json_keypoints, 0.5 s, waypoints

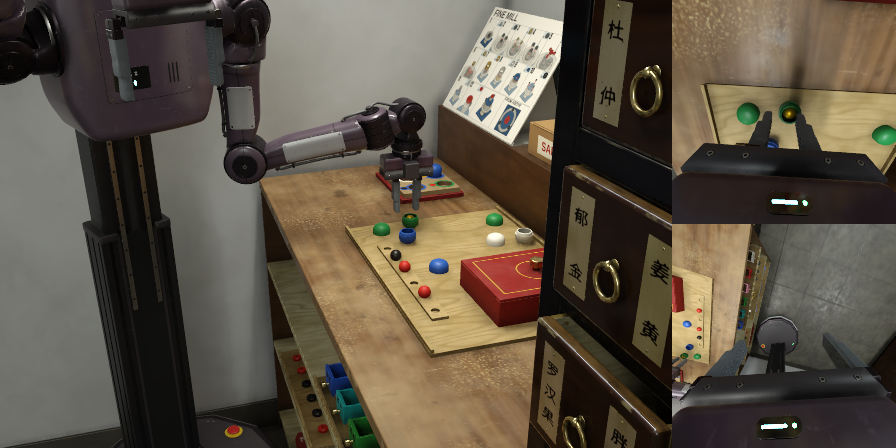R 523 -125 1341, 0 0 -100, 0 -100 0, 110. L 239 523 921, 0 0 -100, 42 91 0, 34. Base. Camera 1365 -494 1521, -74 54 -39, 60 80 -4
{"right": {"points": [523.1, -125.1, 1461.1, 522.9, -60.3, 1341.0, 522.9, -190.3, 1341.2]}, "left": {"points": [238.7, 523.1, 1041.4, 249.7, 547.1, 921.3, 227.4, 498.3, 921.5]}, "base": [0.0, 0.0, 0.000]}

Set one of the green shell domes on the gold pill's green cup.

{"right": {"points": [522.8, -125.6, 1461.2, 522.6, -60.8, 1341.1, 522.6, -190.8, 1341.3]}, "left": {"points": [224.6, 460.9, 1046.7, 238.7, 491.5, 926.6, 210.2, 429.4, 926.9]}, "base": [0.2, 0.0, 0.000]}
